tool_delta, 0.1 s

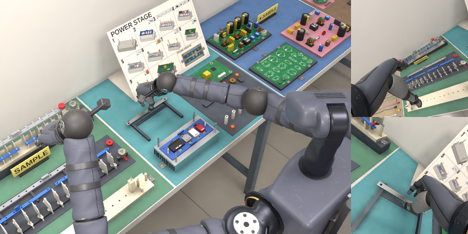R -102 1289 1183, 0 100 0, -69 0 73, 13, tips 14 27 125, 15 66 126, 6 43 74, -10 40 66, -22 39 59. L -287 980 740, 0 100 0, 77 0 -64, 96, tips 15 12 123, 21 -106 124, 4 -106 125, -13 -107 122, -28 -104 102. Base. Camera 1333, 1 75 66, 100 -1 0

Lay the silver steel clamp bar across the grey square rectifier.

R500500511500500500501t500500500i500500500m500500499r500500500l500500500 L500500500 B500500500
